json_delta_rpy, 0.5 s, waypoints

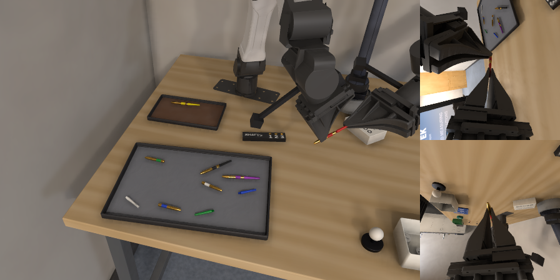R 336 -34 920, -24 53 -81, -79 -59 -15, 5. L 293 12 941, 72 -52 -46, -42 21 -88, 4. Camera 958 11 1398, -69 -33 -64, -43 90 0

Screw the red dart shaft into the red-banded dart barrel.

{"right": {"position": {"x": -0.3, "y": -0.2, "z": 0.0}, "grip": 0.02}, "left": {"position": {"x": -0.6, "y": -0.1, "z": -0.7}, "rotation": {"roll": 9.5, "pitch": -8.8, "yaw": -7.3}, "grip": 0.00}}
